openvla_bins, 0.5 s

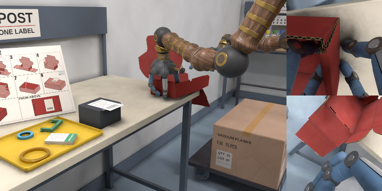R 375 -154 1665, -57 69 -45, -75 -19 64, 195, tips 0 -110 178, -25 0 111, 0 105 179, 17 0 147. L 103 -16 1392, 6 88 48, 2 48 -88, 41, tips 0 33 181, 28 0 179, 0 -28 179, -28 0 179. Base. Camera 1264, 0 -96 -29

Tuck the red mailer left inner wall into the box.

102 151 102 128 134 131 255 128 128 128 128 128 128 128 128 128 128 128 128 127 126 129 90 123 139 56 128 121 126 128 128 128 128 128 128 128 128 128 128 128 128
